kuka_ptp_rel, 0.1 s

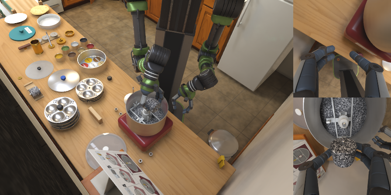R joints -28 21 123 -29 -108 -133, 528 -21 294, 14 21 -97, -85 53 -1, 51, tips 0 -31 145, 12 37 146, -12 36 146. L joints -2 -16 133 45 -98 92, 402 121 133, 33 -10 -94, -13 -99 6, 36, tips 0 27 146, 12 -26 146, -12 -26 147. Torso joints 709. Base. Camera 1082 37 1064, -60 -10 -79, -22 97 5

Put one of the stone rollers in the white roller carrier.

R: PTP_REL {A1 -0.07, A2 -1.49, A3 -0.91, A4 0.21, A5 2.08, A6 1.24}
R: GRIP(35.6)
L: GRIP(36.6)
